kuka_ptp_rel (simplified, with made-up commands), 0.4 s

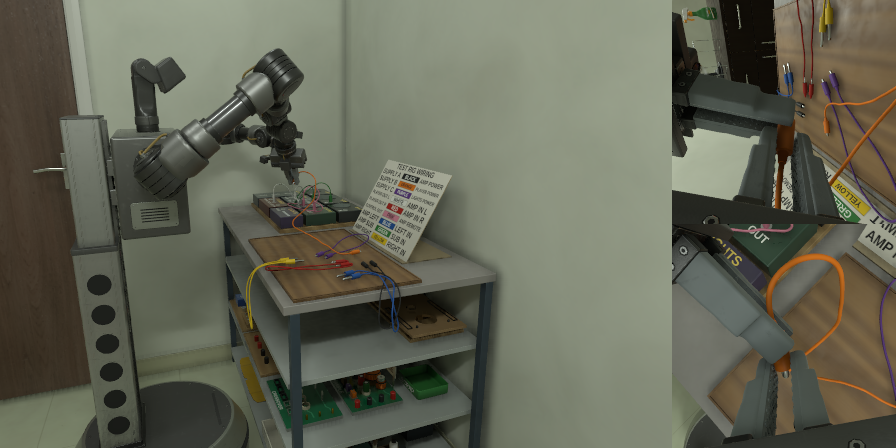R joints 130 7 -114 110 -39 7 -35, 498 56 224, 29 41 -87, 82 -57 0, 12. L joints 101 47 -99 110 -22 29 156, 512 80 230, -2 -90 -43, 29 41 -87, 13. Torso joints 634. Base. Camera 39 -1516 501, 35 90 -26, 93 -36 0

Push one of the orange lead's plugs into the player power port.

R: PTP_REL {A1 -0.05, A2 -0.09, A3 -0.03, A4 -0.12, A5 -0.02, A6 0.03, A7 0.00}
R: GRIP(28.2)
L: GRIP(0.0)
